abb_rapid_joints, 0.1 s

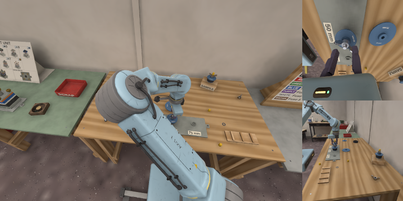R joints -70 48 -75 124 40 69 18, 440 125 94, -1 0 -100, 97 25 -1, 35. Torso joints 508. Base. Camera 17 195 653, 65 8 -76, 12 -99 0
MoveAbsJ [-70.1,48.5,-75.1,124.3,39.8,68.5,17.6], vmax, fine, tool0;
g_MoveTo 35.5;
Set_torso [508.2];
Set_base [0.0,0.0,0.0];

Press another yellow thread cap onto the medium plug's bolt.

MoveAbsJ [-65.5,45.9,-74.5,122.8,36.3,68.0,10.6], vmax, fine, tool0;
g_MoveTo 26.2;
Set_base [0.0,-0.2,0.0];
